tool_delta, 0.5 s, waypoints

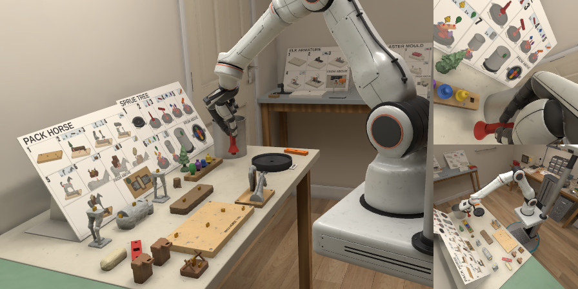R 19 397 1549, 31 92 23, -55 -2 83, 0, tips 21 53 176, 23 82 178, 9 64 89, -14 60 80, -31 59 72. Base. Camera 1341, -2 27 96, 100 8 0

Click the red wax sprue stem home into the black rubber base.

R445433513522494554500t504521492i503479493m500500500r499500500l501500500 B500500500
